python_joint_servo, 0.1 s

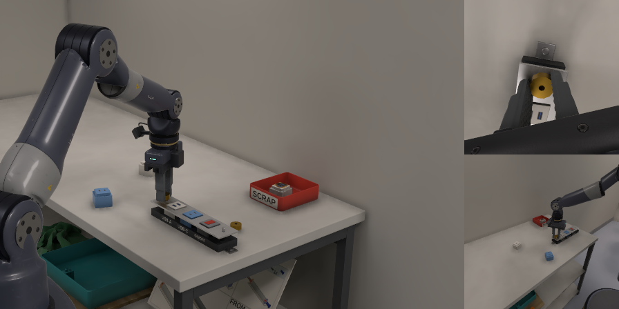R joints -29 51 66 0 64 -94, 542 269 54, 0 0 -100, 84 54 0, 24. Torso joints 465. Base. Camera -328 -1209 772, 55 76 -34, 82 -58 3
arm.servo_j([-0.507, 0.884, 1.145, 0.003, 1.112, -1.640])
arm.gripper.move(0.024)
torso.move(0.465)
base.move(0.000, 0.000, 0.000)

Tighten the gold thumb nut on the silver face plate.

arm.servo_j([-0.507, 0.880, 1.152, -0.001, 1.106, -1.162])
arm.gripper.move(0.000)
